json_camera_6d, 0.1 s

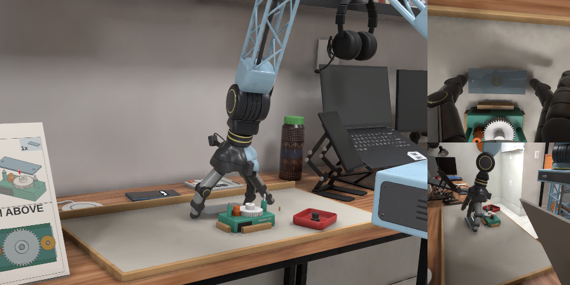R 24 156 1396, -19 89 40, 82 -8 57, 136, tips 0 -81 176, 30 125 157, 0 78 178, -30 125 157. Base. Camera 422, 5 -99 -16
{"arm": {"position": [0.024, 0.156, 1.396], "rotation": [-0.545, -0.441, 0.713, 0.816, -0.082, 0.573], "gripper": 0.136, "thumb": [0.000, -0.081, 0.176], "index": [0.030, 0.125, 0.157], "middle": [0.000, 0.078, 0.178], "ring": [-0.030, 0.125, 0.157]}, "base": [0.000, 0.000, 0.000]}

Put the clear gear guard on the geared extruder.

{"arm": {"position": [0.024, 0.156, 1.396], "rotation": [-0.545, -0.442, 0.713, 0.816, -0.082, 0.573], "gripper": 0.123, "thumb": [0.000, -0.073, 0.176], "index": [0.030, 0.124, 0.157], "middle": [0.000, 0.071, 0.178], "ring": [-0.030, 0.124, 0.157]}, "base": [0.000, 0.000, 0.000]}
